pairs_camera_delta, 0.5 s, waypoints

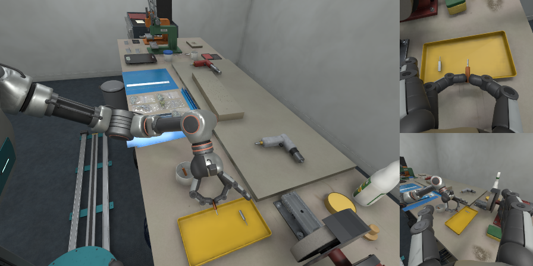R -41 190 186, 55 -46 69, 83 32 -45, 126, tips 0 -75 145, 23 74 147, 0 74 147, -23 74 147. L 42 200 543, 22 98 5, -97 22 -8, 3, tips 0 13 129, 23 -93 137, 0 -7 131, -23 -93 137. Camera 1459, 8 -75 -66

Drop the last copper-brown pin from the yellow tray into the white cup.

R: position x=+0 y=-1 z=+0 | L: position x=-67 y=-76 z=+59 rotation rx=-1.2 ry=-8.7 rz=-9.3 grip=-2 thumb thumb_x=+0 thumb_y=-2 thumb_z=-1 index index_x=+0 index_y=+0 index_z=+0 middle middle_x=+0 middle_y=+3 middle_z=-2 ring ring_x=+0 ring_y=+0 ring_z=+0
